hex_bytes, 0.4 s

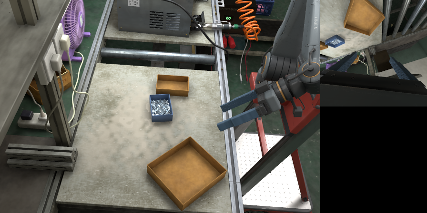R 226 741 649, -80 60 -3, -26 -39 -89, 128. Camera 1834, 3 74 68, 100 -4 0

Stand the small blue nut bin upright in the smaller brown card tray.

7364B7AC5960A3FA8C000
